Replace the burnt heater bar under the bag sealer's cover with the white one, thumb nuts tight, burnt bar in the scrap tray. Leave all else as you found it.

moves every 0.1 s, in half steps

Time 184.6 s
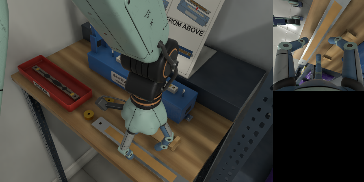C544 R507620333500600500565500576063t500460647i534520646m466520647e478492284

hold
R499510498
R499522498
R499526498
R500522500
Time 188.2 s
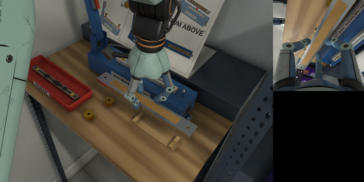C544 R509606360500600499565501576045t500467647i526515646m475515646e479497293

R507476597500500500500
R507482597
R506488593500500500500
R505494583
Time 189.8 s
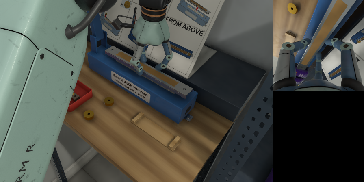C544 R512606388499600500565501576045t500467647i526515646m475515646e484514311

hold
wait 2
R500502500
R500504500
R500506500
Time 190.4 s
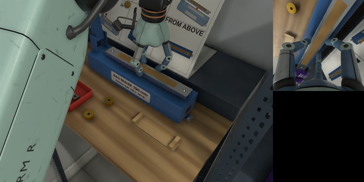C544 R512607388499600500565501576045t500467647i526515646m475515646e484514311

R500506500
R500506500
R500508500t500505498i499497499m500497499
Rt500502500i500499500m500499500
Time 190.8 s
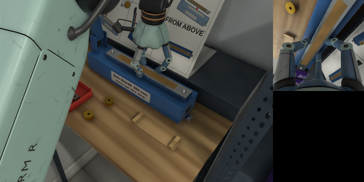C544 R512609388499600500565501576045t500467647i526515646m475515646e484515312

Rt500499500i501501500m499501500
Rt500497500i503502500m497502500
Rt500495500i505502500m495502500
Rt500493499i508504500m491504500
Rt500496500m493503501
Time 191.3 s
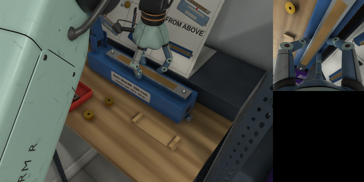C544 R512609388499600500565501576056t500461647i530517646m470518646e484515312

Rt500499500
hold
hold
R499482498500498500500
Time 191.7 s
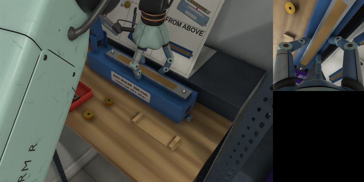C544 R512608388498600500565501576063t500460647i535520646m466520647e484515312

R497466497500494500500t500506500i495498501m505497500
R487472490500472500500t500512500i490495501m510494500
R475486480500448500500
R462496472500424500500t500504499i496497499m505497499
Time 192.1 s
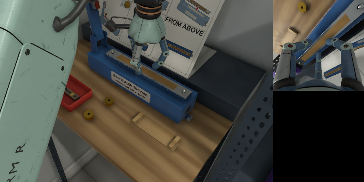C544 R508603385499600500542500591043t500471647i526516647m474515647e482511309

R454500465501406502500t500502500i496498500m503498500
R452504462501398502500t500504499i495497498m505497498
R452506462500398500500t500499500i499500500m501500500
R452510462500396500500t500504499i494496498m506497498
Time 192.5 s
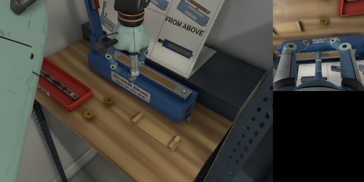C544 R497604377499600500467499594038t500472646i523514646m477513646e477504303

R453514464500396500500t500499501i501500501m499501501
R456518467500398500500
R456524467500398500500
R457528465500396500500
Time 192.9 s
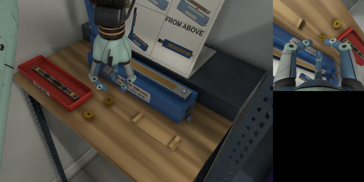C544 R487609370500600500410500544038t500472647i523513647m477514647e473499298

R456530467498396501500
R457530468498396501500
R459530467500398500500
R459528467501402502500
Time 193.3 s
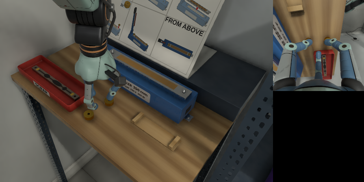C544 R478616363500600500405500468038t500472647i524513647m477514647e469497296

R461526470501410502500
R472520479500430500500
R483512486500454500500
R491506492498476501500
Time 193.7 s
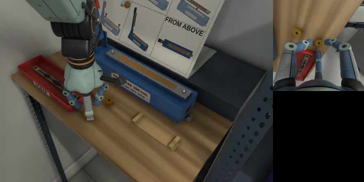C544 R472619359500600500429500429038t500472647i524513647m477514647e467497295

hold
R500500500500500500500
hold
R500502500
R500514500
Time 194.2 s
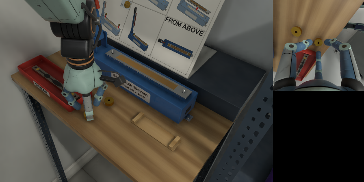C544 R472620359500600500430500428038t500472647i524513647m477514647e467497295

R500524500
R500526500
R500522500
R500514500
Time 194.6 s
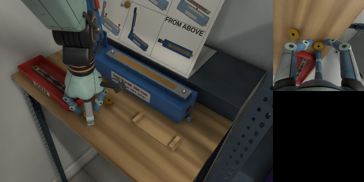C544 R472625359500600500430500428038t500472647i524513647m477514647e468499299

hold
hold
Rt500507500i494497500m505497500
Rt500513500i489494500m510494500
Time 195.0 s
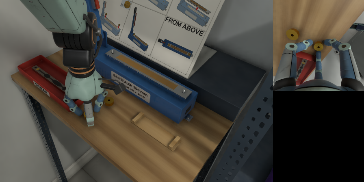C544 R472625359500600500430500428034t500475647i522512647m478513647e468499299

Rt500508500i494497500m506496500
Rt500505498i493496498m506496498
Rt500508495i490494494m510494494
Rt500512494i485491492m514492492
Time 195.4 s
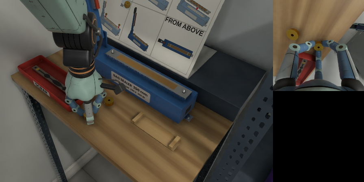C544 R472625359500600500430500428022t500481646i517510647m483510646e468499299

Rt500511495
Ri487492493
hold
hold
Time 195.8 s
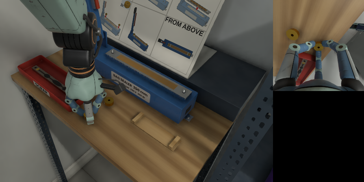C544 R472625359500600500430500428022t500481646i517509646m484510646e468499299

R506482500
R515466503
R541456505
R567456508
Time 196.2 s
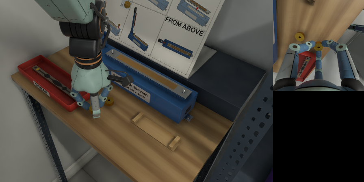C544 R478618359500600500430500428022t500481646i517509646m484510646e469497296

R581454512
R586452511
R589452511
R590456513
